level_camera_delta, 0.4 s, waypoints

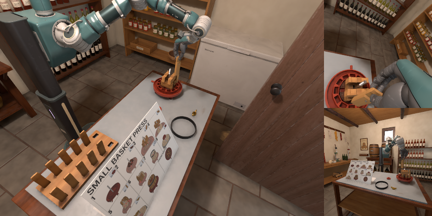R 132 431 821, 0 100 1, -54 0 84, 6, tips 15 35 124, 24 57 126, 7 57 125, -10 43 56, -22 41 51. Base. Camera 1549, 6 72 69, 100 -8 0

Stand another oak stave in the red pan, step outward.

R501591500499500502494t501513496i499494498m499494497r500500500l500500500 B500500500
